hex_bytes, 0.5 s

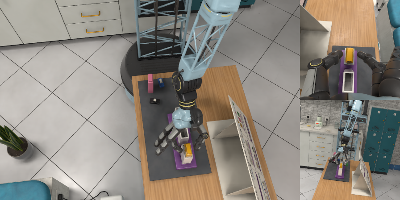R 141 1068 328, 7 76 -65, -99 -1 -12, 43, tips 0 -34 176, 30 123 158, 0 32 178, -30 121 160. Camera 1229, -1 89 45, 100 1 0

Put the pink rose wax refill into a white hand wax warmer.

724ABE5537AB887868B7E8008008008008187E480080080080080F7EB
